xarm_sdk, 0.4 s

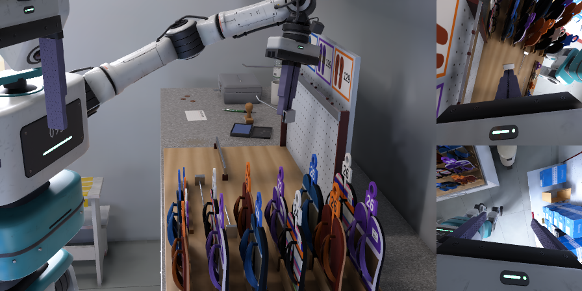R 312 -312 1345, 0 0 -100, 0 -100 0, 128. L 519 393 1188, -6 -30 -95, -67 -69 26, 3. Base. Camera 702 -836 1572, -25 90 -36, 96 28 1
right.set_servo_cartesian([311.6, -311.6, 1344.6, 180.0, 0.0, 0.0])
right.set_gripper_position(850)
left.set_servo_cartesian([518.6, 392.9, 1188.5, 165.0, -9.2, -41.7])
left.set_gripper_position(17)
base.move(0.0, 0.0, 0.0)

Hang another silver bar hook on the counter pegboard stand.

right.set_servo_cartesian([311.3, -311.6, 1344.6, 180.0, 0.0, 0.0])
left.set_servo_cartesian([553.4, 385.2, 1224.0, 165.8, -9.3, -12.1])
left.set_gripper_position(0)
